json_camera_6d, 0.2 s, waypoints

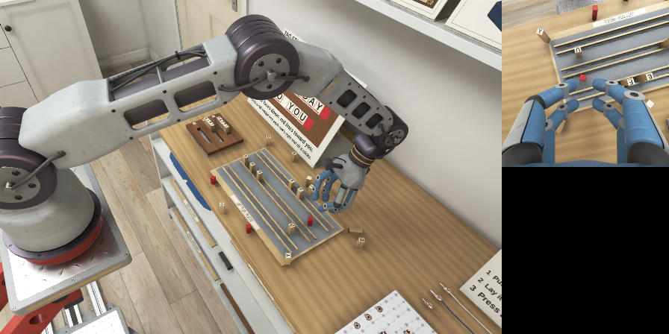R 195 93 957, -43 72 54, -30 -68 67, 21, tips 18 -19 146, 18 18 146, -18 18 147, -18 -18 147. Base. Camera 834, 1 -70 -72
{"arm": {"position": [0.195, 0.093, 0.957], "rotation": [-0.849, -0.125, -0.513, -0.305, -0.677, 0.670], "gripper": 0.021, "thumb": [0.018, -0.019, 0.146], "index": [0.018, 0.018, 0.146], "middle": [-0.018, 0.018, 0.147], "ring": [-0.018, -0.018, 0.147]}, "base": [0.000, 0.000, 0.000]}

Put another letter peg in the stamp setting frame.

{"arm": {"position": [0.239, 0.130, 0.927], "rotation": [-0.893, -0.274, -0.358, -0.065, -0.706, 0.705], "gripper": 0.021, "thumb": [0.018, -0.019, 0.146], "index": [0.018, 0.018, 0.146], "middle": [-0.018, 0.018, 0.147], "ring": [-0.018, -0.019, 0.147]}, "base": [0.000, 0.000, 0.000]}
